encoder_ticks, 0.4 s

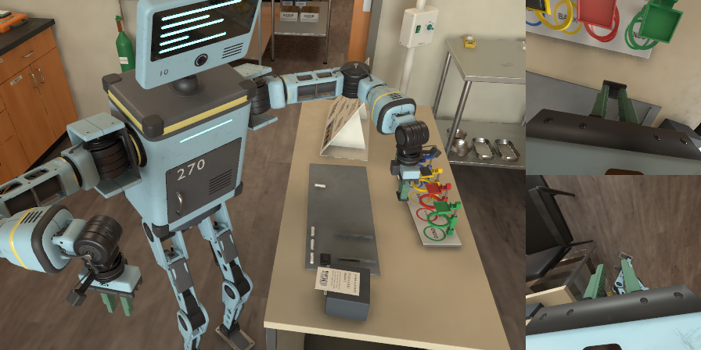R joints 111 84 -92 125 94 -96 -85, 334 -403 205, 0 -2 -100, -80 -59 1, 29. L joints 113 65 -107 91 90 -82 -109, 483 454 149, 5 5 -100, 72 -69 0, 19. Torso joints 499. Base. Camera 968 -537 992, -60 52 -60, 66 75 -1
3313,3001,1003,3470,3122,954,1080,29,3328,2793,834,3082,3077,1120,809,19,499,0,0,2048

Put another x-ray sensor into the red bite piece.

3309,3000,1000,3467,3120,957,1079,29,3325,2768,839,2870,3087,1121,634,0,501,0,0,2048
